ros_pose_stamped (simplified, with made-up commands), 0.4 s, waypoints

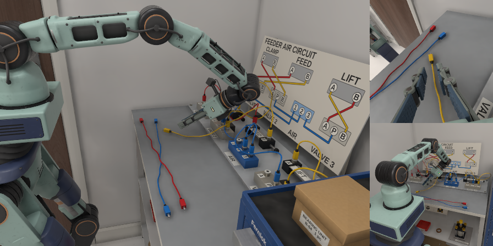R 516 120 61, -60 51 -61, 65 76 0, 25. Base. Camera 272 -794 504, 23 87 -43, 97 -25 2
pose: {position: {x: 0.5165, y: 0.1204, z: 0.0613}, orientation: {x: -0.311, y: -0.843, z: -0.151, w: 0.412}}
gripper: {position: 0.0245}
base: {forward: 0.0000, left: 0.0000, turn_left: 0.000}

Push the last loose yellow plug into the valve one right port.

pose: {position: {x: 0.4675, y: 0.1634, z: 0.0320}, orientation: {x: -0.320, y: -0.839, z: -0.156, w: 0.411}}
gripper: {position: 0.0205}
base: {forward: -0.0001, left: -0.0002, turn_left: 0.000}
